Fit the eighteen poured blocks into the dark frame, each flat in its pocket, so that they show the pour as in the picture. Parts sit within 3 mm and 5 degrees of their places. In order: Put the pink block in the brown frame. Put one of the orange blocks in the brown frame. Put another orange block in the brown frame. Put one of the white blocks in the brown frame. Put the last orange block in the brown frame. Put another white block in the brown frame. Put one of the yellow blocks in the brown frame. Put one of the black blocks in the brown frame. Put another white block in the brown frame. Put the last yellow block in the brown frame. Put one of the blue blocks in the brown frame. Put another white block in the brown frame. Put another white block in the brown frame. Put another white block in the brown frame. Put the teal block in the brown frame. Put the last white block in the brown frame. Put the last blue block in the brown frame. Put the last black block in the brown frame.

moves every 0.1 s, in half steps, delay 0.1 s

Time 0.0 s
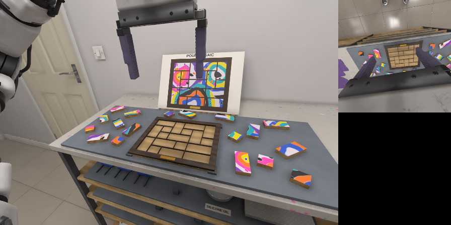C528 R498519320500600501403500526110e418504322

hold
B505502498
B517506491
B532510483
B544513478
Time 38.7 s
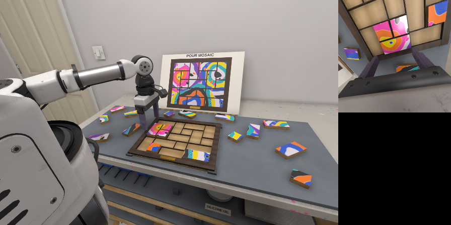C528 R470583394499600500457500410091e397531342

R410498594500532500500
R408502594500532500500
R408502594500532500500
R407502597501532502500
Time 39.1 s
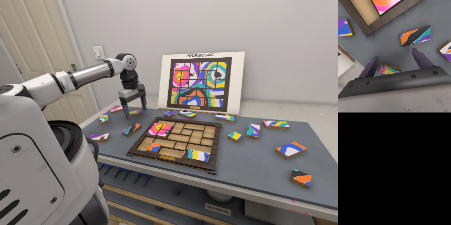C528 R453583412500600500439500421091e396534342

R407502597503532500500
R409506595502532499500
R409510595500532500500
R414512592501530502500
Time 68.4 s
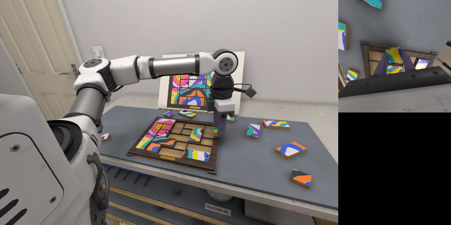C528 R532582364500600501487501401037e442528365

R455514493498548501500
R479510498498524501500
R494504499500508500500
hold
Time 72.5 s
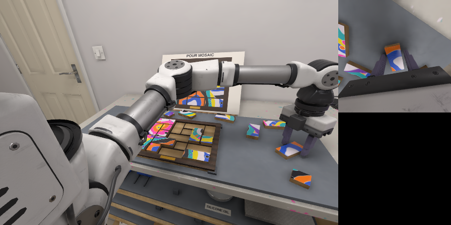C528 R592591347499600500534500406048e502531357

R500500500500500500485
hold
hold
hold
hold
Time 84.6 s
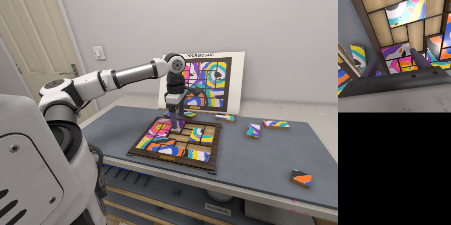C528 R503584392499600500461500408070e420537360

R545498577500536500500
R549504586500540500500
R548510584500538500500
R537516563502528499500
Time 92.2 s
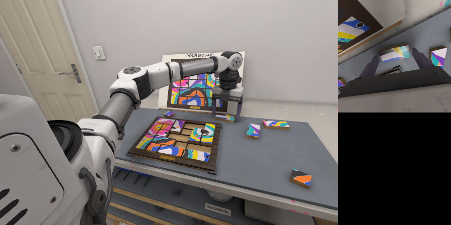C528 R555589401500600500584500445091e471535368

R500508500
hold
R500502500500500500485
hold
R499500498
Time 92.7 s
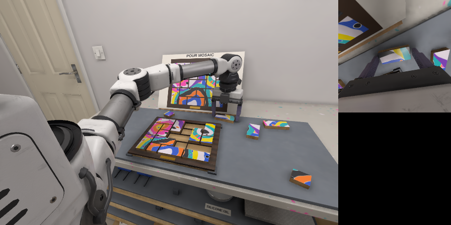C528 R555591401500600500584500445091e471536368

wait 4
R500500500500500500494
hold
hold
R500482500
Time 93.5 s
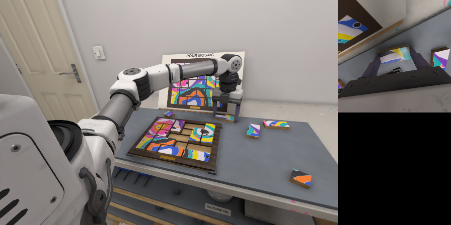C528 R554591401500600500584500445081e470536368

R500464500500502500490
R495458494500512500500
R489466486500526500500
R477478472500550500500
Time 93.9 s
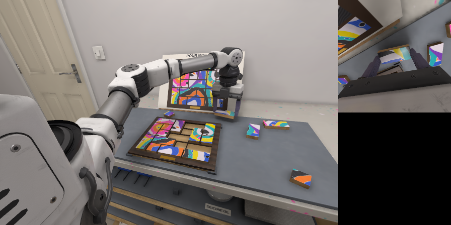C528 R553583399500600500578500437080e469532367

R469486461500572500500
R463492453499584498500e452510506
R460496450497588500500e448514504
R460500450497590500500
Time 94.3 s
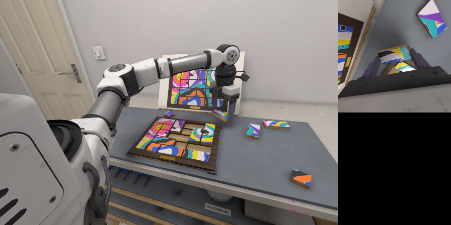C528 R547582391500600500537500407080e461532368

R460500450500592500500
R459498448500592500500
R459498448497592500500
R460500450497592500500
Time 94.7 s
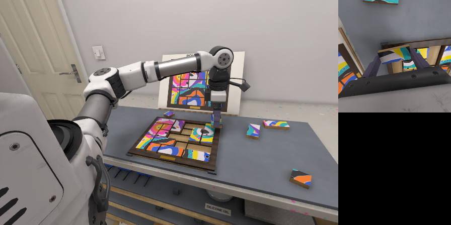C528 R538581380500600501468501405080e450534368

R460500450500592500500
R460500450500592500500
R460498450498592501500
R460500450498592501500e461506491
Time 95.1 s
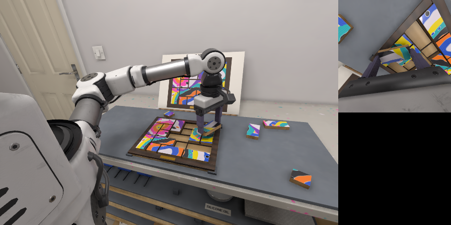C528 R529582369500600501415501448080e440537367

R460500450499590498500e458492487
R461504451499586498500e460496487
R467508455498578501500
R476512468498558501500
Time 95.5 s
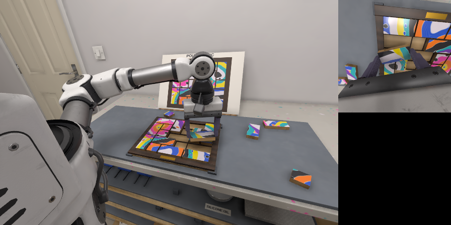C528 R520582358501600501401501512080e431537364

R486512481500536500500
R493508490500516500500
hold
hold
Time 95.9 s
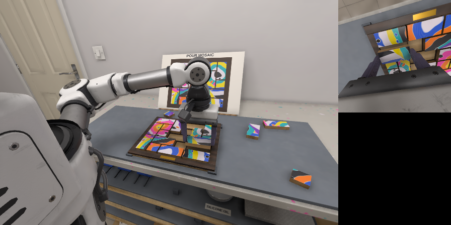C528 R518584354500600501406500534080e428540364

R500500500500500500500
hold
R500508500
R500518500
R499522498
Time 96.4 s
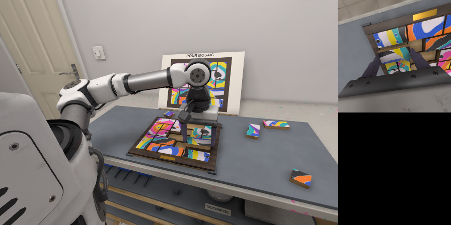C528 R518586354500600500406500534080e428541364

R499520498
R500514500
R503510500500500500511
hold
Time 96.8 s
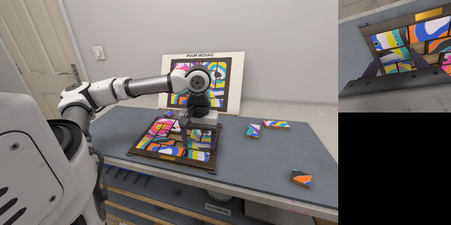C528 R517590354500600501406500534080e428542364

R500502500
hold
hold
hold
hold
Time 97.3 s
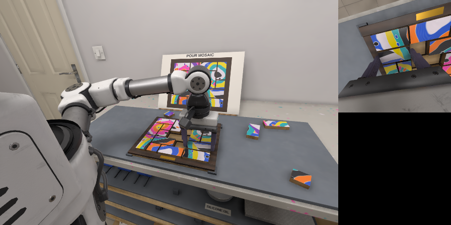C528 R518590354500600501406500534080e428542364

hold
hold
hold
R500484500
R504468502500500500460
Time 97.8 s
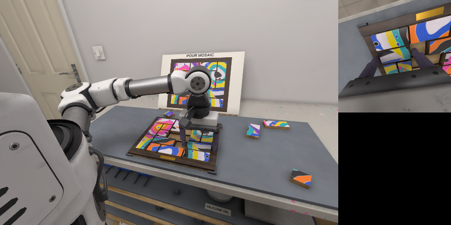C528 R518590354500600500406500534091e428542364

R523468508500502500460
R551478515500506500460
R585486527500508500500
R613494535500510500500
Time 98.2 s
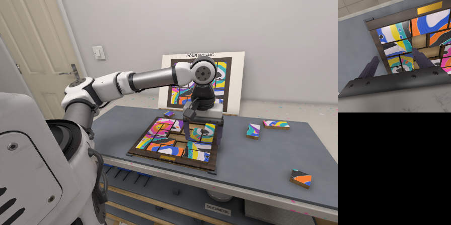C528 R523584356500600500407500536091e434539365

R626498538500512500467
R627502540502512499500
R626508538502512499500
R622512536502512499500
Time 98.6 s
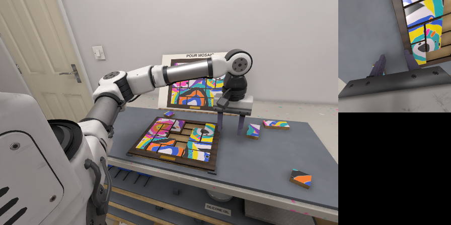C528 R549583364500600500410500544048e459537369

R597518530502510499500
R566518521502506499500
R531512512
hold
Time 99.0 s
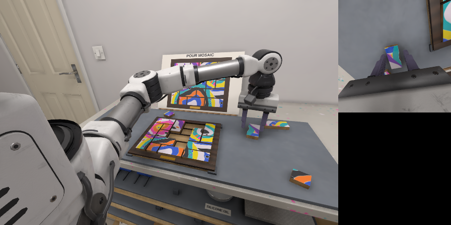C528 R570586370500600500413500550047e480538366

hold
hold
R501512502
R500524500500502500500
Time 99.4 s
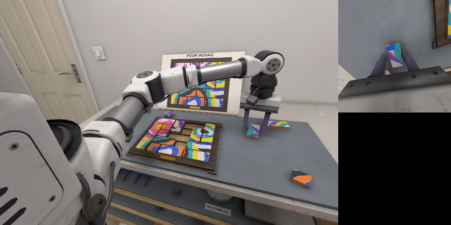C528 R571586371500600501414500550047e481539366

R500524500
R498516501
hold
R500502500
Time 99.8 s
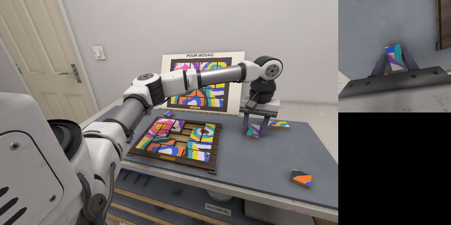C528 R571591371500600501414500551047e481541367

R500500500500500500485
hold
hold
hold
hold
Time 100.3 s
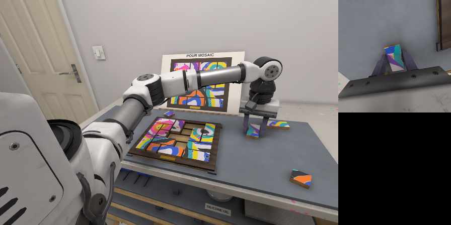C528 R571591371500600501414500551038e481541367

hold
R500500500500500500494
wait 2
R500482500
R497464500500498500490
R487460500500490500500
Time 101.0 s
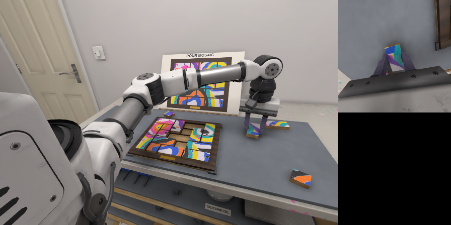C528 R571588371500600500414500551037e481540366

R471466502500478500500
R443476500500458500500
R417484499500438500500
R396492500500422500500e397498509
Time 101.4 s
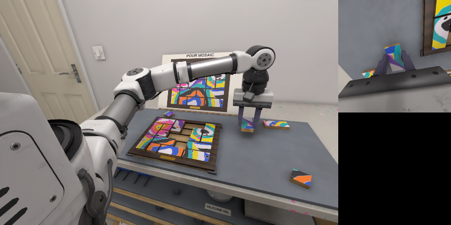C528 R559582371501600501403500522037e469535368

R383496500498412501500
R378500501498408501500
R377500499498408501500
R377500499498408501500
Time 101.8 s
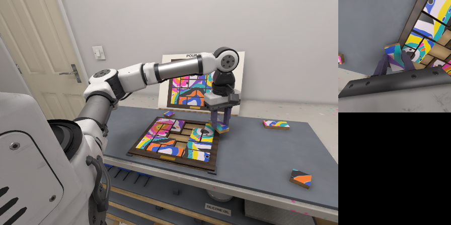C528 R537582371500600501407501464037e450535368

R380500500500408503500
R392504498500416503500
R407508499498428501500
R433510500500450500500
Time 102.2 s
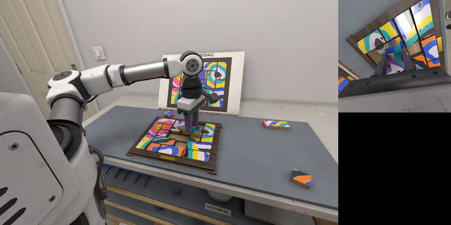C528 R510583371500600500453500412037e420532359

R460512500500470500500
R483508500498486501500
hold
R500500500
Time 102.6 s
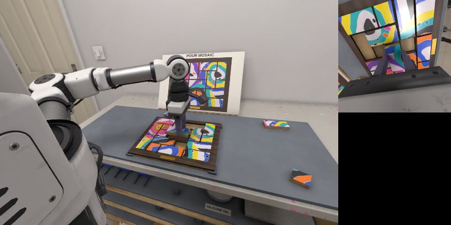C528 R504584371500600500465500406037e415532356

hold
R500502500
R498510501
R498520501
R500522500
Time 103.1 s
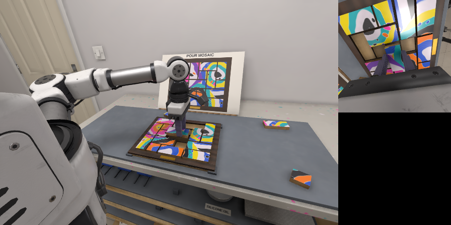C528 R504586371499600500465500406037e415533356

R500520500
R500514500
R500510500500498500511
R500506500
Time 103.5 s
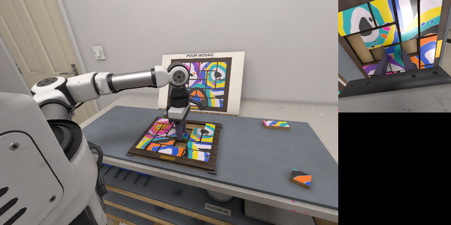C528 R504590371499600500465500406037e415535357

hold
hold
hold
hold
R500484500
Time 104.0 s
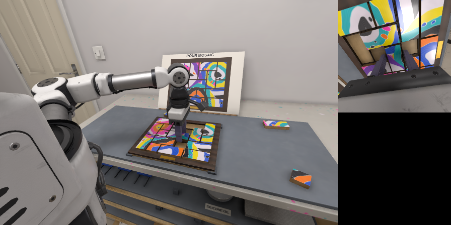C528 R504590371499600500466500406048e415535357

R503468500
R516466501
R536474505
R569484509500498500500
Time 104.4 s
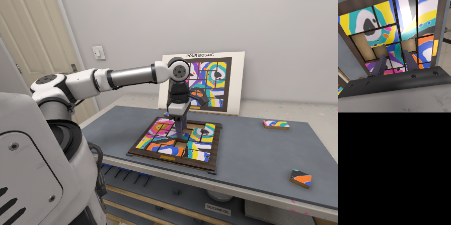C528 R507584371499600500466500406048e419532358

R598492512
R618498514500498500500
R629500516500496500500
R632500516
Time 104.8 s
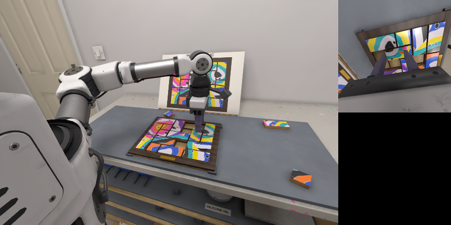C528 R525582373499600500467499406048e436530364

R632502516503496500500
R632502516
R632502516502496499500
R632504516
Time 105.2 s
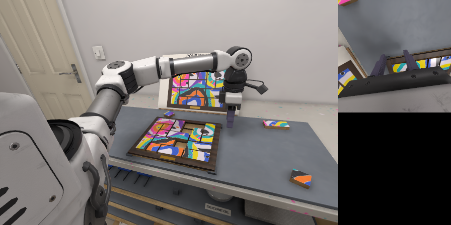C528 R558582377499600500470500405048e472530367

R632506516502496499500
R625508517
R611512515502498499500
R580518510
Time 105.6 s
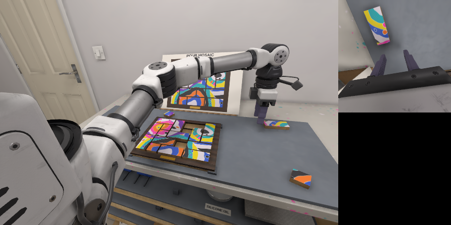C528 R585583380499600500473499404048e501534358

R548520507
R522512506
hold
hold
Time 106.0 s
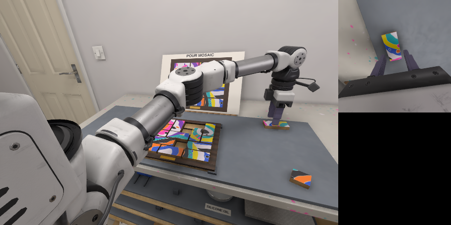C528 R594586381499600500473500404048e509536353

hold
R500512500500498500500
R500522500
R500522500
